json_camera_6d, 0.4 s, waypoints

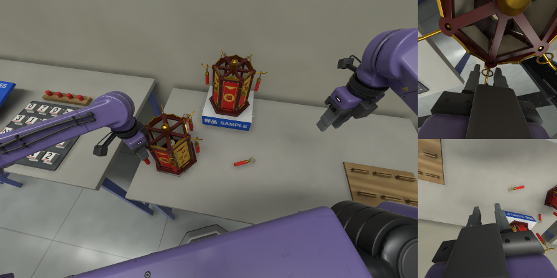R 342 -43 492, 0 54 84, -97 20 -13, 33. L -234 46 594, -2 57 82, 73 57 -38, 33. Base. Head -14 57. Camera 712, 0 -54 -84
{"right": {"position": [0.342, -0.043, 0.492], "rotation": [0.237, 0.818, -0.524, -0.972, 0.200, -0.126], "gripper": 0.033}, "left": {"position": [-0.234, 0.046, 0.594], "rotation": [0.683, -0.591, 0.428, 0.730, 0.571, -0.376], "gripper": 0.033}, "base": [0.000, 0.000, 0.000], "head": [-0.240, 1.000]}

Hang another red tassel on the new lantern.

{"right": {"position": [0.342, -0.043, 0.492], "rotation": [0.237, 0.818, -0.524, -0.972, 0.200, -0.126], "gripper": 0.033}, "left": {"position": [-0.234, -0.006, 0.513], "rotation": [0.684, -0.591, 0.427, 0.729, 0.571, -0.376], "gripper": 0.033}, "base": [0.000, 0.000, 0.000], "head": [-0.238, 1.000]}
